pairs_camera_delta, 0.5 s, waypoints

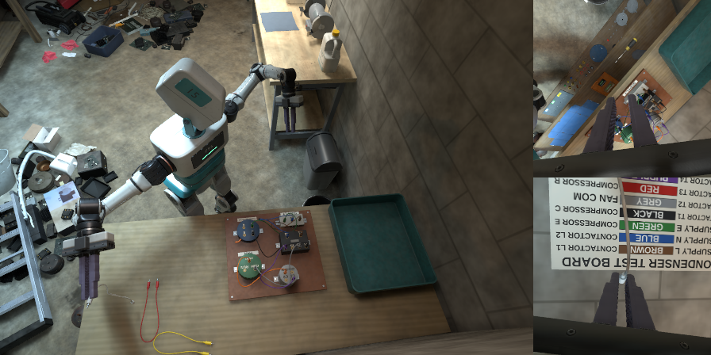R -498 330 800, 22 91 -34, 97 -22 6, 11. L 121 -240 1428, 8 91 42, 83 17 -52, 20. Base. Camera 1411, 6 -51 -86

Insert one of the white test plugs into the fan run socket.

R: position x=+134 y=-9 z=+44 rotation rx=+23.2 ry=+8.1 rz=-16.7 grip=-11 | L: position x=+0 y=+0 z=+0 rotation rx=+0.0 ry=-0.1 rz=+0.1 | base forward=+0 left=+0 turn_left=+0.0
